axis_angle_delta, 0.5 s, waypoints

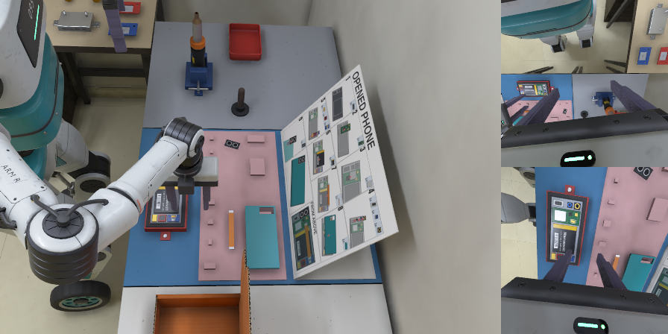R 405 -267 58, 0 0 -100, 99 -14 0, 62. L 292 90 285, 0 0 -100, 0 100 0, 128. Base. Camera 398 -757 981, 15 52 -84, 98 -17 7

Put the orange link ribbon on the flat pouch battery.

right position: 8.2 -5.4 -1.6; rotation: -0.93 -0.35 0.13 0.2
left position: 0.0 0.0 -0.1
base: 0.0 0.0 0.0
